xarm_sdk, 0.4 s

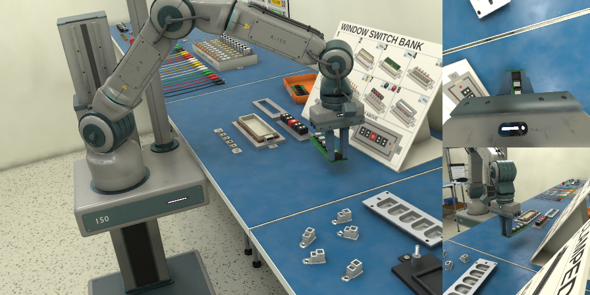R 372 495 66, -1 0 -100, -10 -99 0, 19. Base. Camera 1250 28 601, -87 20 -45, 28 95 -12
arm.set_servo_cartesian([371.6, 494.6, 66.1, -179.9, 0.3, -5.8])
arm.set_gripper_position(145)
base.move(0.0, 0.0, 0.0)

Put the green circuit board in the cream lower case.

arm.set_servo_cartesian([276.3, 467.6, 70.0, -180.1, 0.2, -2.6])
arm.set_gripper_position(76)
